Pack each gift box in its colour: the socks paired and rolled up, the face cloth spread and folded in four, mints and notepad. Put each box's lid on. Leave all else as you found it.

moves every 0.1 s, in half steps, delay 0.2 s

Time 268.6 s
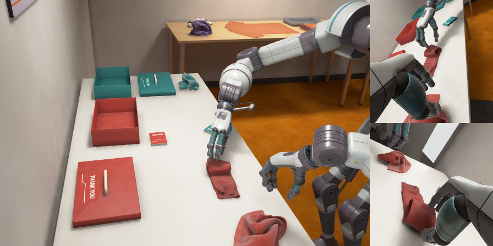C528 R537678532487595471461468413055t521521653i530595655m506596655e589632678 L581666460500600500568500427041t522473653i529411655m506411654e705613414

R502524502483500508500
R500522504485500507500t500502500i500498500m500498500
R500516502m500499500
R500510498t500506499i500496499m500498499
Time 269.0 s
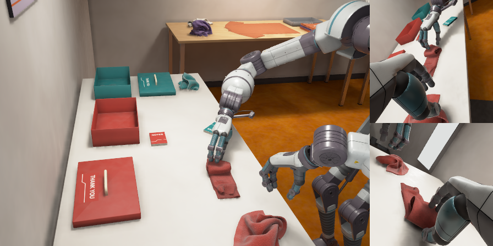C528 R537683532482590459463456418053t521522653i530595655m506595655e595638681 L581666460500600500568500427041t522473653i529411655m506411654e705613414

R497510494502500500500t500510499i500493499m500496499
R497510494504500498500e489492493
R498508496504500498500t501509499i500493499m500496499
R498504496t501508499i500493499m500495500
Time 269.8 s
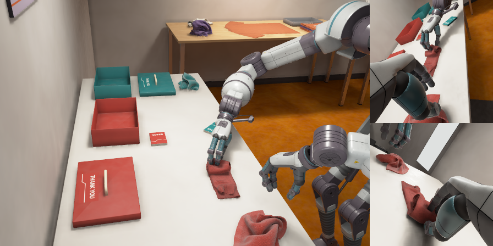C528 R537686531482589459464455419025t522539651i530582653m506586654e595639681 L581666460500600500568500427041t522473653i529411655m506411654e705613414

R500502498494500503500i500495499m500496499
R498502498494500503500t500504500m500497500
R498500498492500503500i500497500m500497500
R498502498492500503500t500503500i500496500
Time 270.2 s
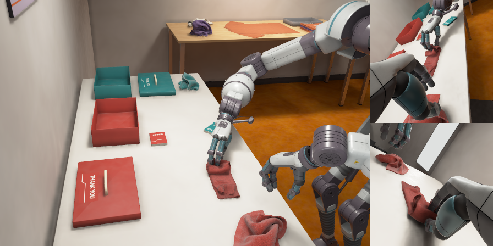C528 R537687530481588457464453419015t522544650i530577652m506581653e595640680 L581666460500600500568500427041t522473653i529411655m506411654e705613414

R500504498494500503500t500504499i500496500m500497500
R500502498494500503500t500504499i500495499m500497500
R498502498494500505500t500505499i500495499m500496500
R498504498494500505500
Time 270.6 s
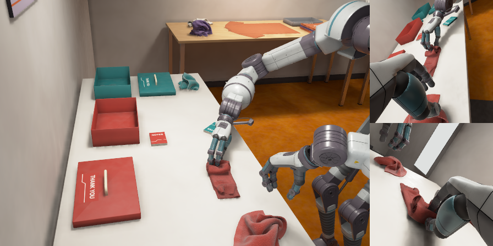C528 R536687530479586453465448422011t522546651i530575653m506579653e597642681 L581666460500600500568500427041t522473653i529411655m506411654e705613414

R500504496492500503500t500505499i500495499m500497500
R500502498492500503500t500506499i500494499
Rm500497499
Rt500506498i500494498m500497499
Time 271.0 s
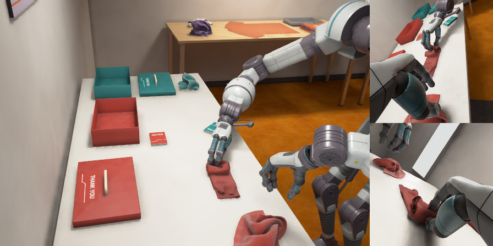C528 R536687529477583448467444424008t522547651i530574653m506576653e599644681 L581666460500600500568500427041t522473653i529411655m506411654e705613414

Rt500507498i500493498m500496499
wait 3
Rt500508498i499493498m501497499
hold
hold
Ri500492497m500496499
hold
R498502498i500492498
hold
Rt501509497
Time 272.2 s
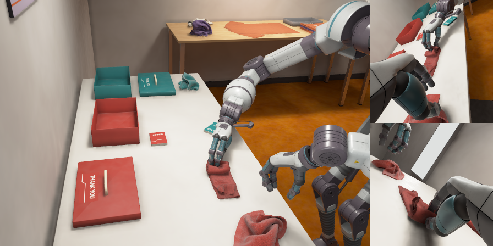C528 R536687529476581447467442426006t522547652i530573654m506573654e599645681 L581666460500600500568500427041t522473653i529411655m506411654e705613414

Ri500492497m500496499
R500502500
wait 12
R499490492512498495500
R497480488523496490500
R497472484527494489500
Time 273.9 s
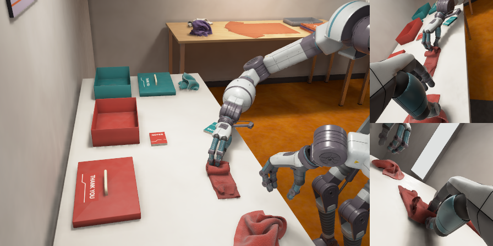C528 R536687529477582448467443425006t522547652i530573654m506573654e599645681 L581666460500600500568500427041t522473653i529411655m506411654e705613414

R499474486527492489500
R499474484525492490500
R498478482525490490500
R500482478525488492500
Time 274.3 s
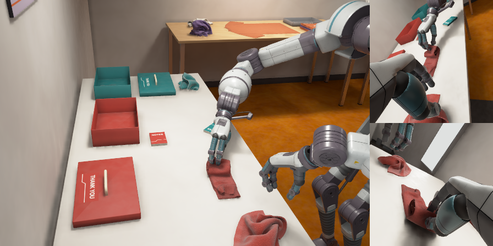C528 R536682526486592464467461414005t522547652i530573654m506572654e589633676 L581666460500600500568500427041t522473653i529411655m506411654e705613414

R500480476525488492500i499492498
R500482478525490492500
R502480478525490492500
R502486476526488494500t500510497i500492497m500497499
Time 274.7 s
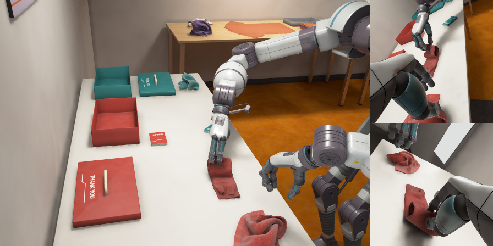C528 R536678522494598480472480406005t522547652i530572654m506572654e579623667 L581666460500600500568500427041t522473653i529411655m506411654e705613414

R501490472526486496500e470462430
R501492470528484495500
R501492470528484495500
R503496472528484495500
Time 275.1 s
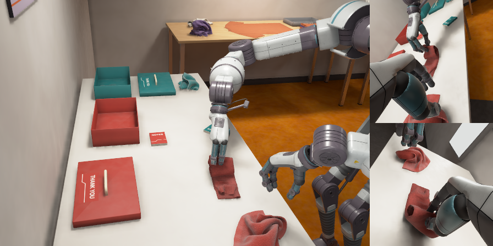C528 R537675517500600502483502402005t522546652i530571654m506571654e571613650 L581666460500600500568500427041t522473653i529411655m506411654e705612414

R501494470528486497500
R501496470528484499500
R505504471526484500500
R505506469524484502500
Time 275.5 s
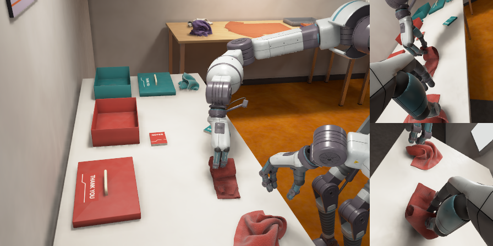C528 R537674512501598520493520402005t522546652i530571654m506571654e568609636 L581666460500600500568500427041t522473653i529411655m506411654e705613414

R505508469526482502500
R505506469526482502500
R505506471524484502500
R504510478520486502500
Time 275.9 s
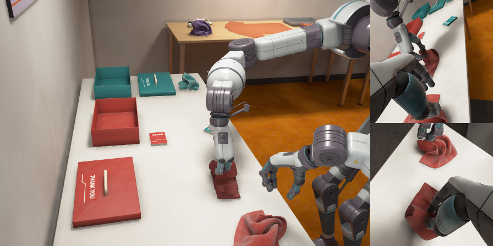C528 R539676505497592540507540409005t522546652i530571654m506571654e568604614 L581666460500600500568500427041t522473653i529411655m506411654e705613414

R502512482516488503500
R503514486514490503500e508490453
R503514486512492503500
R503514486512492503500
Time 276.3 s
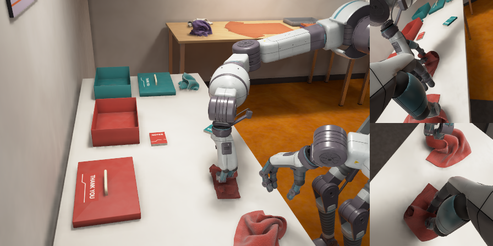C528 R539678502492586550514551415005t522546652i530571654m506571654e569603603 L581666460500600500568500427041t522473653i529411655m506411654e705613414

R503512486510492503500
R501506492506494501500
R502502498
hold
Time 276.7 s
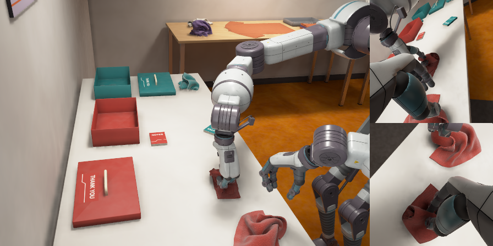C528 R540681499487581557518558421005t522546652i530571654m506571654e571602594 L581666460500600500568500427041t522473653i529411655m506411654e705613414

hold
hold
hold
hold
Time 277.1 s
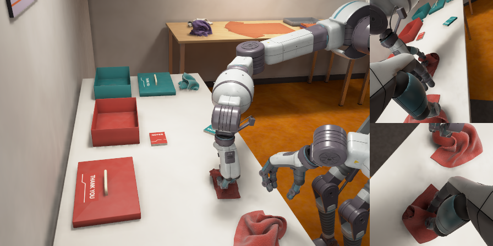C528 R540681499487581557519558421005t522546652i530571654m506571654e572602593 L581666460500600500568500427041t522473653i529411655m506411654e705613414

hold
hold
hold
hold
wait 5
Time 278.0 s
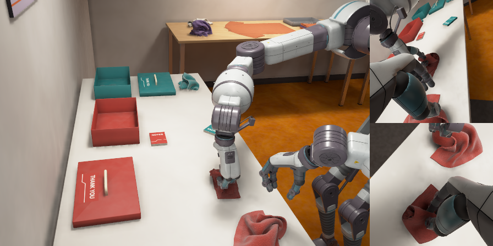C528 R540681499487581557518558421005t522546652i530571654m506571654e572602593 L581666460500600500568500427041t522473653i529411655m506411654e705613414

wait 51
R500502496
R501504492
R503504490498500500500
R503504492
R501504494
R502502496
